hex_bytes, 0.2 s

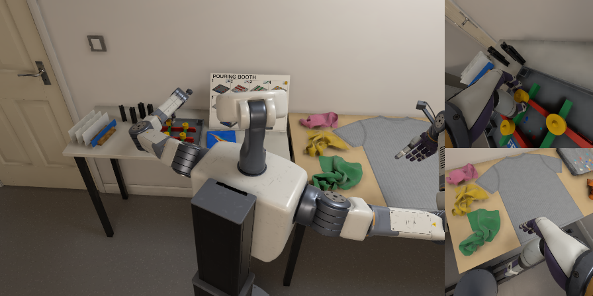R 657 772 865, -54 84 3, 68 42 60, 96, tips 15 -12 123, 21 106 124, 4 106 125, -13 107 122, -28 104 102. L -291 979 1372, -1 100 0, 84 1 -55, 24, tips 16 -28 124, 24 -67 125, 6 -66 125, -10 -43 56, -22 -42 51. Base. Camera 1846, 0 65 76, 100 1 0

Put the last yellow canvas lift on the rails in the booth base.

800800800800800800000800800800800800800800800800800800800800800800806812828800800800E76800800800800800800800800800800800800800800800800800800
